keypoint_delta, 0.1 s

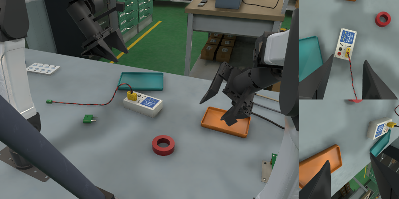R 167 415 544, -45 74 50, -77 -60 19, 75. L -97 319 709, 51 84 -19, -46 8 -89, 57. Camera 520, -1 57 82, 100 2 0

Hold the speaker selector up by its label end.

R466507532501491518485510465 L511499504500493490494505494
